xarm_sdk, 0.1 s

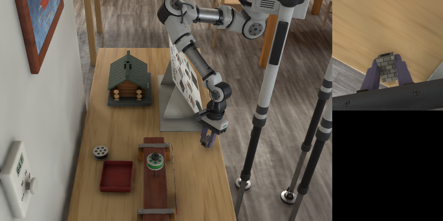R 295 418 36, 9 18 -98, 90 -44 0, 27. Base. Camera 119 1547 1094, 23 -75 -63, -95 -31 3
arm.set_servo_cartesian([294.7, 418.1, 36.3, 179.7, -11.9, 63.9])
arm.set_gripper_position(210)
base.move(0.0, 0.0, 0.0)

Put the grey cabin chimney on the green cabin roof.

arm.set_servo_cartesian([294.4, 431.3, 36.3, 180.3, -11.9, 79.3])
arm.set_gripper_position(0)
base.move(0.0, -0.1, 0.0)
